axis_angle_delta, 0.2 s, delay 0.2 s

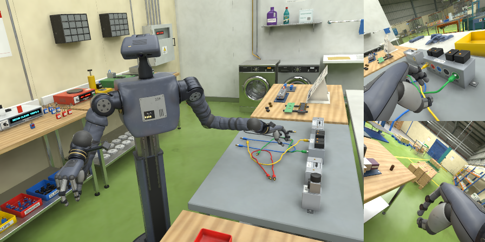R 492 -408 244, 33 -14 -93, 81 -47 35, 19, tips 11 23 124, 20 37 119, 4 78 125, -10 41 60, -22 40 54. L 243 692 100, 28 42 -86, 28 -89 -35, 32, tips 15 -24 124, 24 -71 126, 7 -70 125, -10 -40 66, -22 -39 60. Base. Camera 1407 -352 778, -88 34 -33, 38 92 -8

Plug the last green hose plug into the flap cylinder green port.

right position: 0.0 0.0 0.0; gripper: 1.9; thumb: 0.0 0.0 0.0; index: 0.0 0.1 0.0; ring: 0.0 0.0 0.0; little: 0.1 0.0 -0.1
left position: -4.4 -3.4 0.2; rotation: -0.11 0.68 -0.73 28.7; gripper: 3.2; thumb: 0.0 0.0 0.0; index: 0.0 0.0 0.0; middle: 0.0 -0.1 0.0; ring: 0.0 0.0 -0.1; little: 0.0 0.0 0.0
base: 0.0 0.0 0.0
